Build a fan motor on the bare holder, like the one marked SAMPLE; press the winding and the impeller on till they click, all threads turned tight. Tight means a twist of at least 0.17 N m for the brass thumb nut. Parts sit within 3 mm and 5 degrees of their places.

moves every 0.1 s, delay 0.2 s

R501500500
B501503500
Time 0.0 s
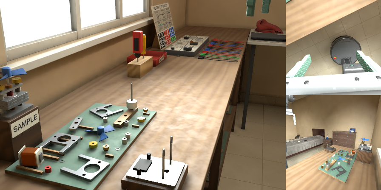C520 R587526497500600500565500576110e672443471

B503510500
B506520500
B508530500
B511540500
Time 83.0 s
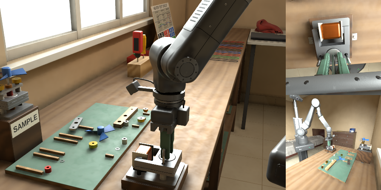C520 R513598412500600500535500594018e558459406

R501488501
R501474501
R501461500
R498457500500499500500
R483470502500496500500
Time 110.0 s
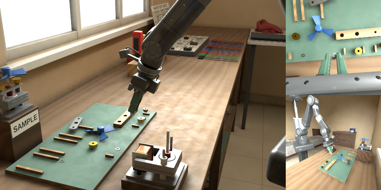C520 R492595471468594512535500594014e553462435

R522485457
R522486457
R521487457
R521488456
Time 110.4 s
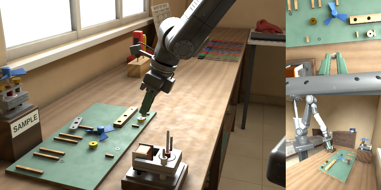C520 R501588452468594512535500594014e563455424

R522489456
R522492456
R521495458
R515500470
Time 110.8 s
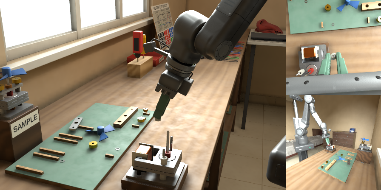C520 R510583433468594512535500594014e575449416

R509505484
R503506494
R501503499
hold
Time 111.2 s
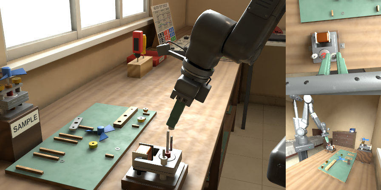C520 R516582420467594512535500594014e579448411

hold
hold
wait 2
R500499501
hold
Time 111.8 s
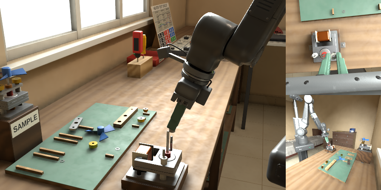C520 R516583419468594512535500594014e579448410

hold
R501500501
hold
R500502501
R500505501
R500507500
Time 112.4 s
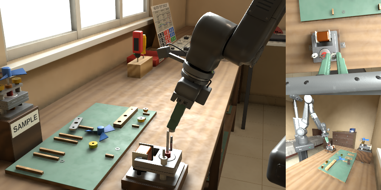C520 R516583419468594512535500594014e579448410

R501505500
R501505501
R501506501
R501506500
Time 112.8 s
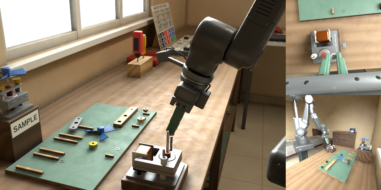C520 R516585419468594512535500594014e576449411

R501503500
hold
hold
R500507501
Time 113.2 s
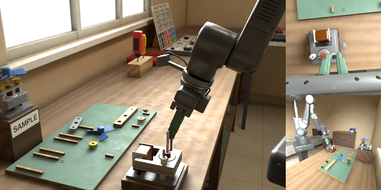C520 R516588419468594512535500594014e573450411

R499514501
R500517501500500500500
R501515500
R501511500
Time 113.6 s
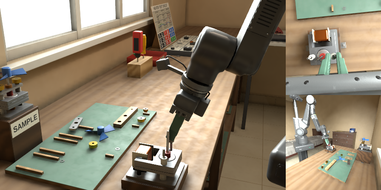C520 R516591419468594512535500594014e568452413

R501506500499500500510
R501502500499500500509
hold
hold
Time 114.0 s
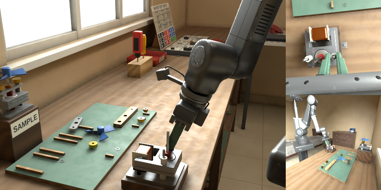C520 R516596419468594512536500593014e562455418

hold
hold
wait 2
R501492501
R500484501
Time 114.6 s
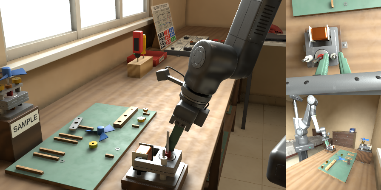C520 R516596419468594512535500593023e562455419

R501481500501500500500
R498483503
R495485506501499499500
R494486507
